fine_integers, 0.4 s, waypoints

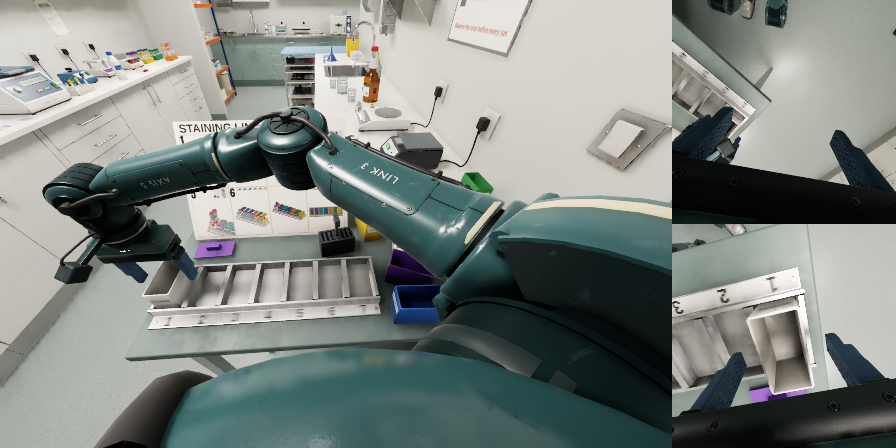R 502 96 75, 0 1 -100, 51 86 1, 90. L 346 233 282, 0 0 -100, 0 100 0, 110. Base. Head -34 45. Camera 97 -46 470, 59 -40 -70, -57 -82 0
50162,9633,7543,8221,30296,136,8969,34573,23318,28184,-24,31413,-3,11000,0,0,0,-6010,7781

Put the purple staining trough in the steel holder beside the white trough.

47941,3944,12012,9342,29960,72,8969,34549,23315,28198,-24,31410,-2,11000,-8,-2,0,-6005,7781
